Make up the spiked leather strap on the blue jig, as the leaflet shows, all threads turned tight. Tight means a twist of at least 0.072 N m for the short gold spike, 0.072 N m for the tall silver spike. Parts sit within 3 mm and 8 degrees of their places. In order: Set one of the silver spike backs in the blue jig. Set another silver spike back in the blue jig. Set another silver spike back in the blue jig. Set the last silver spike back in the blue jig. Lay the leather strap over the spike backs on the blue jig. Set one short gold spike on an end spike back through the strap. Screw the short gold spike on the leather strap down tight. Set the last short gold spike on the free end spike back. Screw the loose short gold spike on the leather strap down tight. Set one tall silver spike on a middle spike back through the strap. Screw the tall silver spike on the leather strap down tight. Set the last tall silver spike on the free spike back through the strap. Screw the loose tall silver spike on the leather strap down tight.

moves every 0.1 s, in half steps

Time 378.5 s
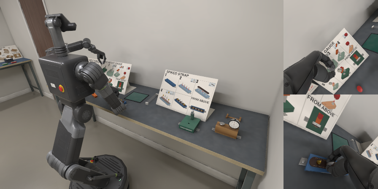C528 R430667562500600500582500558006t515535624i524555625m506557625r490542556l478542551e452645485 L402602621501600500422501437006t514466624i524446625m506443625r490457556l478458551e305567596

hold
Rt500508498i499497499r500501499
Rt500503499i499499499m500498499
R500498498502498500500t500499500i500501500m500501500r500499500
R500498498502496500500t500499500i500501500r500499500
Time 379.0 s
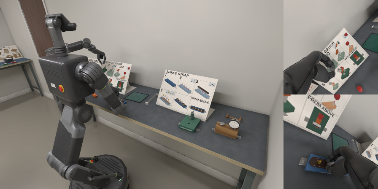C528 R430667562500600500581499559008t515534624i524556625m506558625r490542556l478542551e452645485 L402602621501600500422501437006t514466624i524446625m506443625r490457556l478458551e305567596

R502490498500492500500t500498500i500502500m500502500
R502484498500484500500t500498500i500502500m500502500
R502480498500474500500t500496500i500505500m500505500r500500501
R500486498500462500500t500496500i500508500m500506500r500500503l500500503
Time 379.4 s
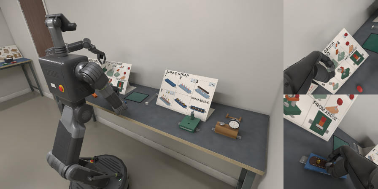C528 R430664562500600500573499569016t515531624i524560625m506562625r490542557l478542551e454644484 L402602621501600500422501437006t514466624i524446625m506443625r490457556l478458551e305567596

R500492498500434500500i500506500r500499503l501498505
R502496498500408500500m501502500r500498507l500499503e592472463
R501498496500392500500r500499505l501498504
R501498496500386502500r500500504
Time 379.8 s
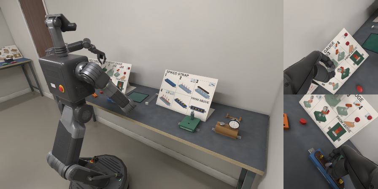C528 R430664562501600500521500598021t515529624i524565625m506565625r490540563l479540557e470639479 L402602621501600500422501437006t514466624i524446625m506443625r490457556l478458551e305568596

R499498496500386502500r500500502l501499503
R502496498500384502500r500500502l500500502
R502496498500386502500
R502496498500386502500l500500501
